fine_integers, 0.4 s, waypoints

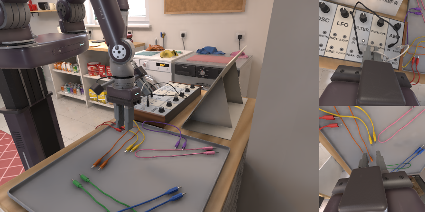R 448 -288 967, -4 -10 -99, 93 -37 0, 26. L 453 45 949, 62 -22 -75, -34 -94 0, 10. Base. Camera 655 -826 1286, -16 89 -42, 99 16 -3
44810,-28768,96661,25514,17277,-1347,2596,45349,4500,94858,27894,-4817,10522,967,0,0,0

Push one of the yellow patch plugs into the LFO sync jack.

44695,-28980,92899,25103,17712,-1251,2596,45244,4521,93995,27923,-4822,10462,0,-7,11,0
